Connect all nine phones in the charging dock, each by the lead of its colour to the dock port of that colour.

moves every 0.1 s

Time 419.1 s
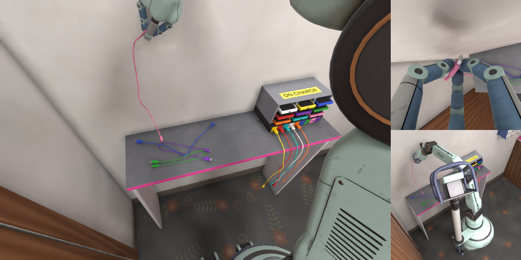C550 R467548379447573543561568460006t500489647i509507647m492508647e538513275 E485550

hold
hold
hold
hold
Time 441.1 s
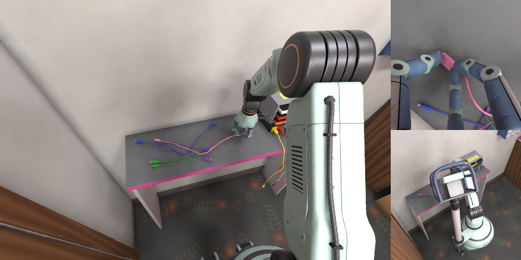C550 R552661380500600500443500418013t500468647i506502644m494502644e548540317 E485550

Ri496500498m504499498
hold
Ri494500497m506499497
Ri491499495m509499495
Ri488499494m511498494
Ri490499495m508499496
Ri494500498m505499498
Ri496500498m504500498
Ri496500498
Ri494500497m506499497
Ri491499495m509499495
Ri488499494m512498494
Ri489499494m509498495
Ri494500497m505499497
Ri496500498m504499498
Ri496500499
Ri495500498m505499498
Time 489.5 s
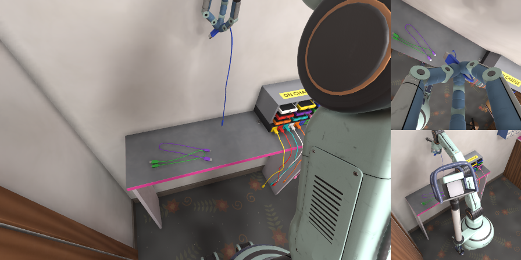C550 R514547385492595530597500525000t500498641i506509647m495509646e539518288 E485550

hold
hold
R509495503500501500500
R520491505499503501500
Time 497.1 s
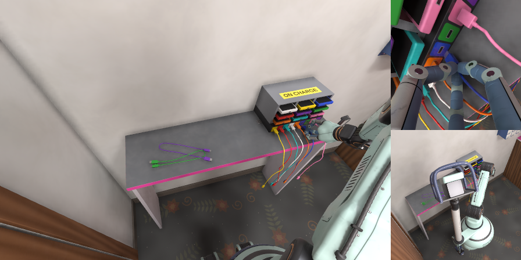C550 R635662389483568571521573435000t500494643i505507646m493506646e601554308 E485550

Rt500492506i493489494
hold
Rt500493505i491491493m513488489
Rt500499502i493495495m513491490
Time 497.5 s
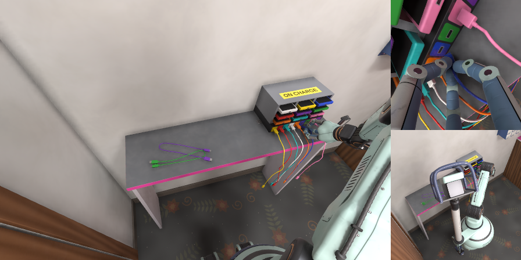C550 R635662389483568571521573435005t500483650i505501645m490498644e601554308 E485550

Rt500507498i493495495m512492491
hold
hold
Rt500510493i493495495
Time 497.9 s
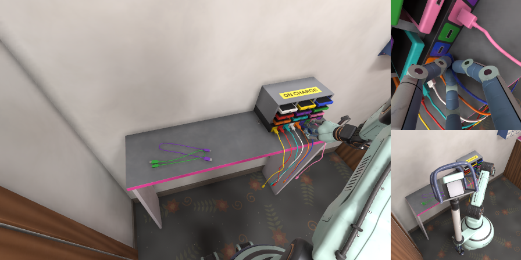C550 R635662389483568571521573435005t500483651i505500645m490497644e601554308 E485550

Rm511491491
Rt500513492i493494494m510491491
Rt500519489
Rt500525486i493494495m510491492
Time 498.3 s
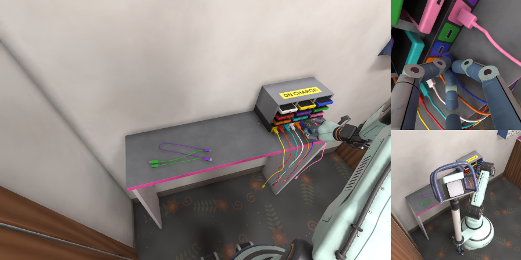C550 R635662389483568571521573435005t500484648i504500644m489497644e601554308 E485550

Rt500525486i494493495m510490492
hold
Rt500499502
Rt500499503m510490491
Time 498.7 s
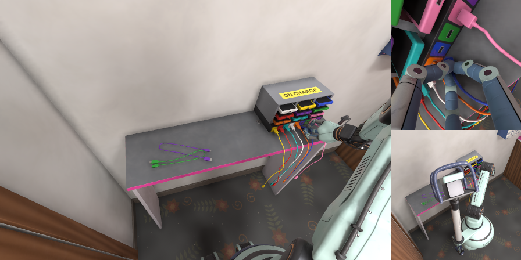C550 R635662389483568571521573435001t500490646i503500644m488497644e601554308 E485550

R500500500
Rt500503500m509493493
Rt500506497
Rt500509494
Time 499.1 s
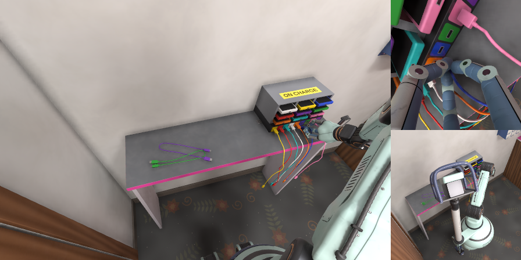C550 R635662389483568571521573435005t500487649i503498643m489490641e601554308 E485550

Rt500506497
Rt500507496
Rt500510494
Rt500513492
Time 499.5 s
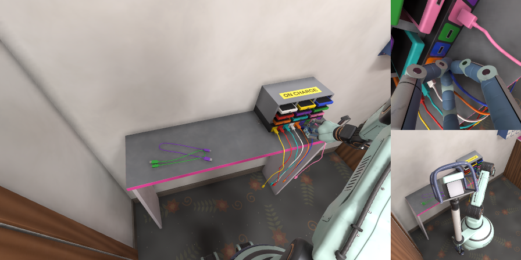C550 R635662389483568571521573435006t500486648i503497643m490490640e601554308 E485550

Rt500516490
Rt500520489
Rt500522488
hold
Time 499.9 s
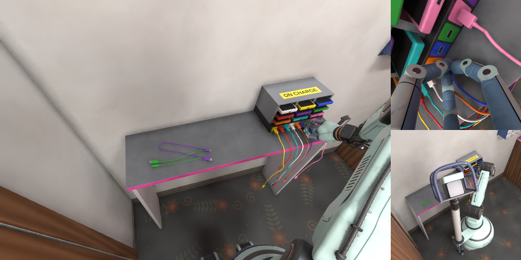C550 R635662389483568571521573435004t500487647i503497643m490490640e601554308 E485550

Rt500522488
Rt500522488
Rt500523487
hold
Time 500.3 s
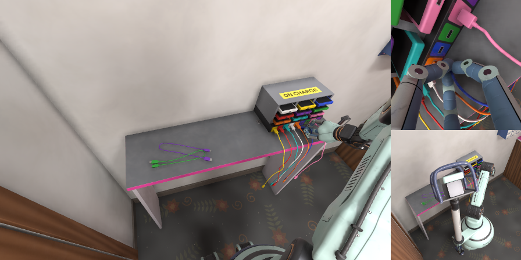C550 R635662389483568571521573435002t500489648i503499643m490492641e601554308 E485550

Rt500523485
hold
Rt500524483
hold
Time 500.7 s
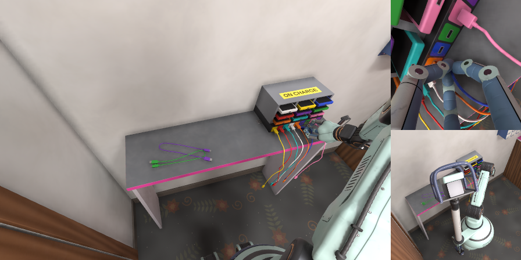C550 R635662389483568571521573435002t500489647i503499643m490492641e601554308 E485550

hold
R502498497493500499500
R504496494487500499500
R505494493485501499500
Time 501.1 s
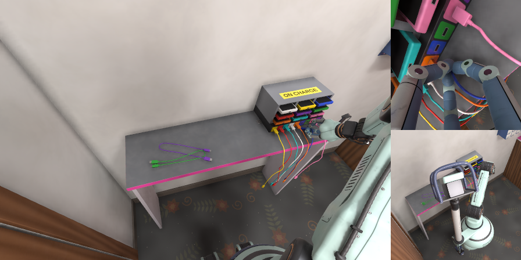C550 R636661387484576563521565427002t500490647i503499643m490492640e600553308 E485550

R505495494485501498500
R504497495486501497500
R503498496487500497500
R503498496488500497500
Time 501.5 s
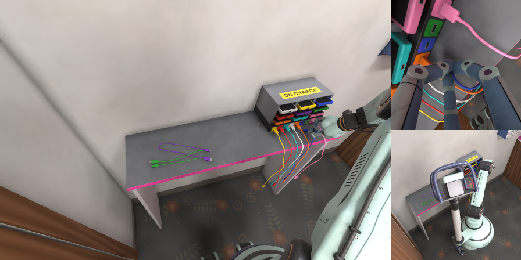C550 R638660384488588546523548415002t500490647i503499643m490492640e597551309 E485550

R503498496488500497500
R502498496488500497500
R502499497488500497500
R502499498493500498500
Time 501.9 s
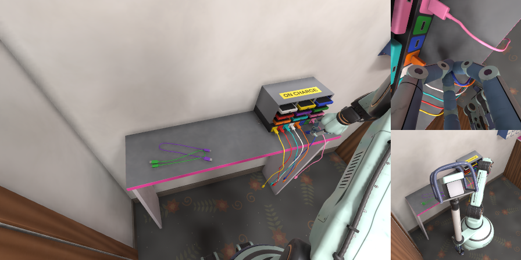C550 R639659382492595531524532408002t500490647i503499643m490492640e595551311 E485550

R501500499497500499500
hold
hold
hold
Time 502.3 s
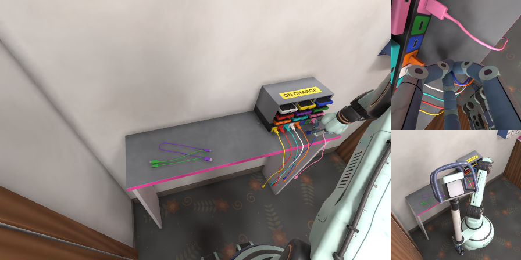C550 R639659382492595530524531408001t500490647i503499643m490492640e595552311 E485550

hold
hold
R500503500
R500506500
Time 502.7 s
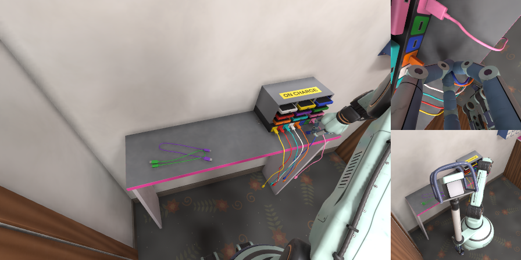C550 R639660382492595530524531408001t500490647i503500643m490492640e595552311 E485550

hold
Rt500519487
Rt500507496m507494496
Rt500503499
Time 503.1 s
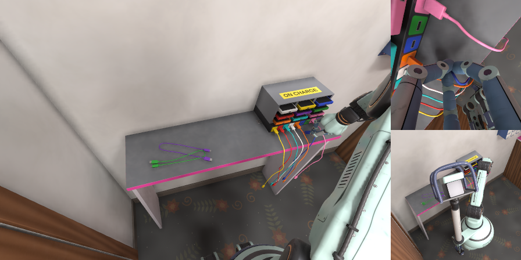C550 R639661382492595530524531408003t500489647i503499643m490491640e595552311 E485550

Rt500494499i500501500m501500500
Rt500491498i500501500m500501500
Rt500491498
Rt500493500
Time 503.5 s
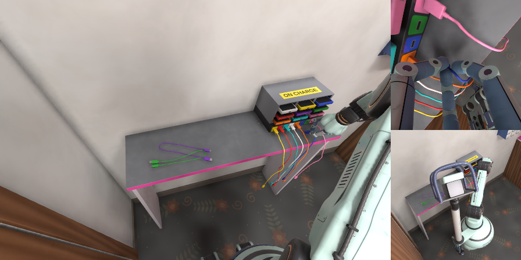C550 R639661382492595530524531408010t500479645i504499644m490490639e595552311 E485550

R500501500t500498501
hold
hold
hold
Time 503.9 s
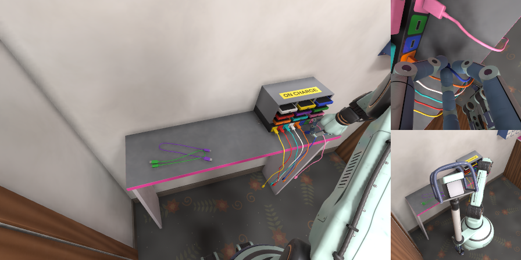C550 R639661382492595530524531408011t500478646i504500644m490490639e595552311 E485550

hold
hold
hold
hold
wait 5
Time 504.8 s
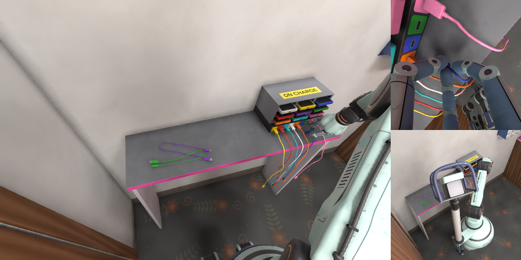C550 R639661382492595530524531408011t500478646i504500644m490490639e595552311 E485550

hold
hold
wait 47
Rt500494500
Rt500483501
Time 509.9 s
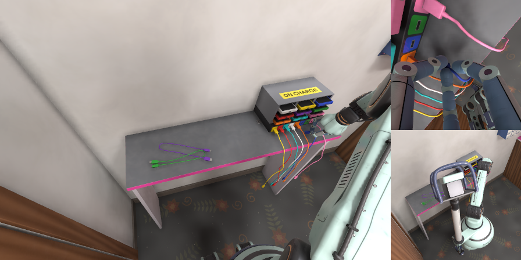C550 R639661382492595530524531408012t500477647i504500644m490490639e595552311 E485550

Rt500483501
Rt500482500
Rt500487499
hold
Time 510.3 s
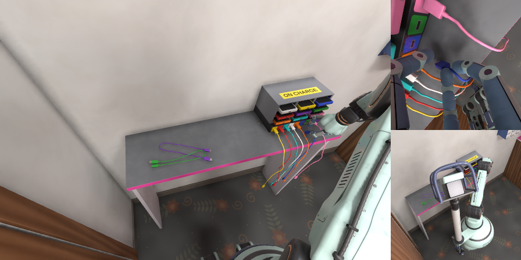C550 R639661382492595530524531408027t500455647i504500644m490490639e595552311 E485550

hold
hold
hold
R501503498503500501500
R502506495506500501500
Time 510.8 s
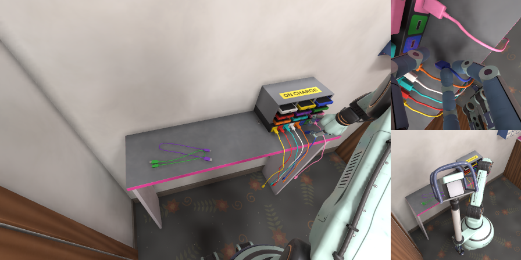C550 R639661381491595531524532409029t500451646i504500644m490490639e596552311 E485550

R503508493m500501501
R503507493
R502506494
R501505495
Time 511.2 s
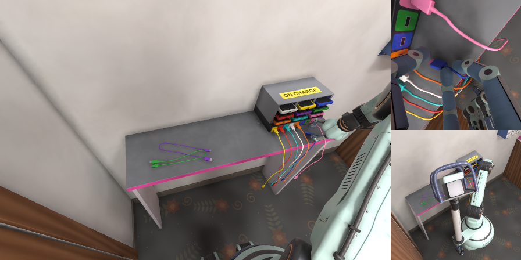C550 R640664379491593535524536410029t500451646i505500644m491489639e597552310 E485550

R501505497
R501504498
hold
hold
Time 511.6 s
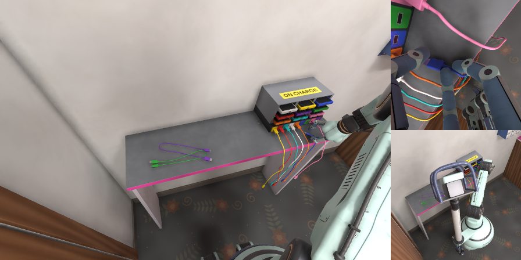C550 R641666378491593535524536410029t500451646i505500644m491489639e598553310 E485550

hold
hold
hold
hold
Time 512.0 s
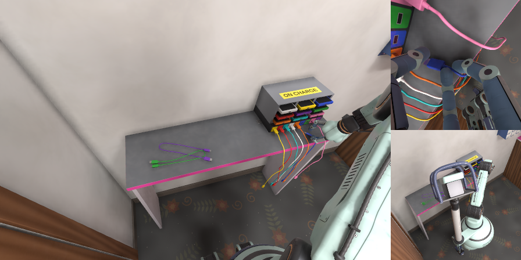C550 R641666378491593535524536410029t500451646i505500644m491489639e598553310 E485550

hold
hold
R500499500
R500498500
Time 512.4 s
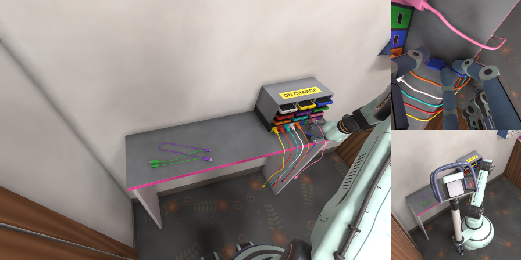C550 R641665378491593535524536410029t500451646i505500644m491490639e598552310 E485550

hold
hold
hold
Ri506506502m487506506
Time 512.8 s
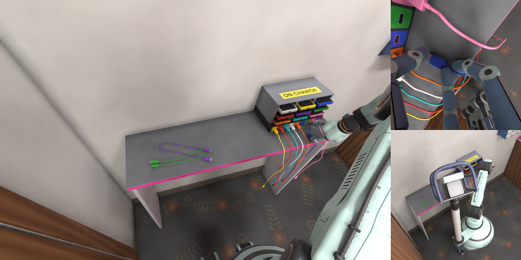C550 R641665378491593535524536410029t500451646i505500644m491490639e598552310 E485550

Rm484508508
Rm484508507
Ri504503502m493503503
Ri505505503m502499499
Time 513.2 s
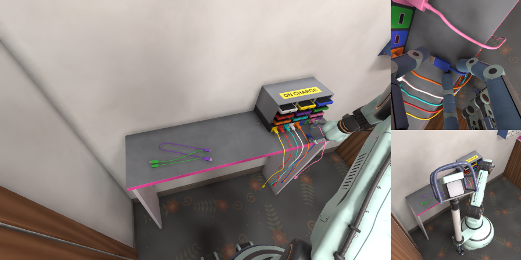C550 R641665378491593535524536410040t500451646i509504645m475498646e598552310 E485550

Ri506506504m506497498
Ri507507505
Ri507507505
Ri508507504m502499499
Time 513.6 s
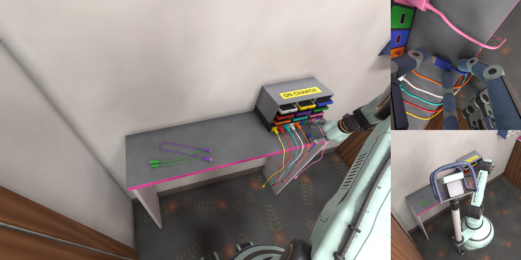C550 R641665378491593535524536410037t500451646i509505647m481495645e598552310 E485550

Ri509508504
R501502500
Ri510508504
hold
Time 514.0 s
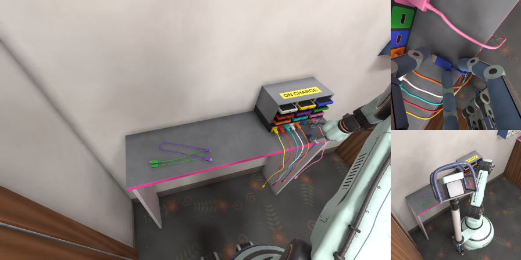C550 R641664378491593535524536410038t500451646i510506647m482494644e598552310 E485550

Ri509508503
Ri509507503
Ri507506503
Ri506505503
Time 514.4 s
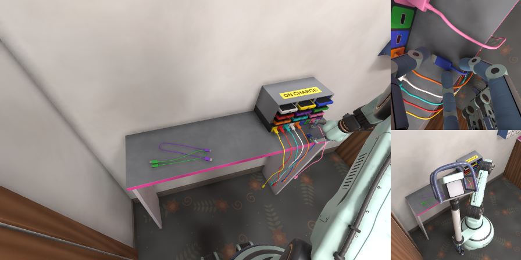C550 R641664378491593535524536410039t500451646i512507647m482494644e598552310 E485550

Ri504504503
R500499500i503503503
R500497500i501502503
Ri499500502
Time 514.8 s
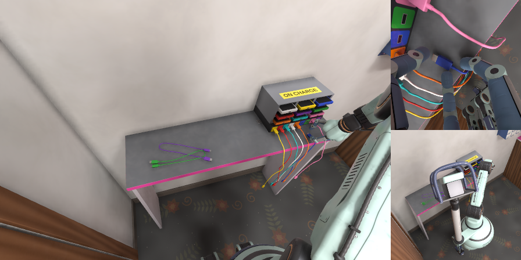C550 R640664378491593535524536410040t500451646i513508649m482494644e597551309 E485550

R501499500i496497499
Ri494495496
R500500500i497497497m503504501
Rt500513500i507504499m500515502
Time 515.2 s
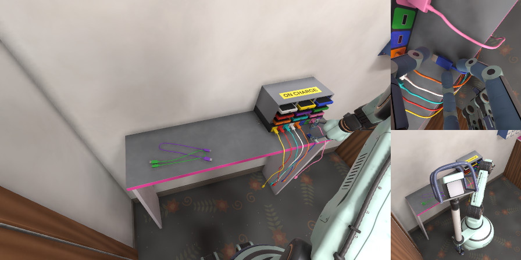C550 R641664378491593534524536410035t500451646i508504646m482495644e597551309 E485550

Rt500517500i507504499m499515502
Ri508505500
Ri505503501m499504501
hold
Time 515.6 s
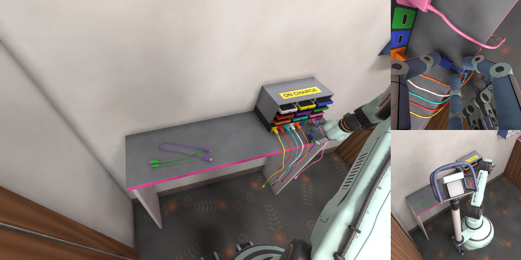C550 R641664378491593535524536410032t500467646i516509646m482510646e597551309 E485550

hold
hold
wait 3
R498497502496499499500
R496494504492497498500
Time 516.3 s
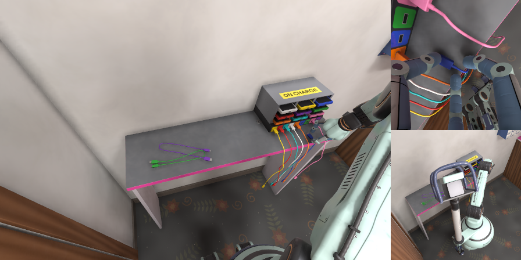C550 R640663378492595531525532409033t500468646i518510647m482510647e597551310 E485550

R496495504490496497500
R497497504489497496500
R497498504488497496500
R497498504487496496500
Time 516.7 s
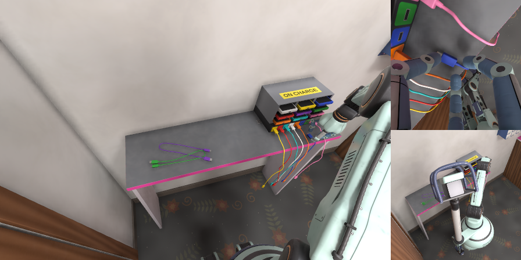C550 R639661379496599514531514406033t500468646i518510647m482510647e594554314 E485550

R497497504487496496500
R497498504489497496500
R498499502493498498500
hold
